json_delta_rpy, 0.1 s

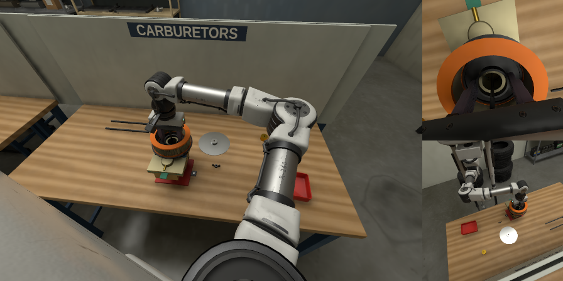R 585 367 158, 0 1 -100, -32 95 1, 55. Base. Head 26 47. Camera 242 35 639, 61 30 -73, 44 -90 0

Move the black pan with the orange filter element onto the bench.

{"arm": {"position": {"x": 0.0, "y": 0.0, "z": 13.0}, "grip": 0.41}}
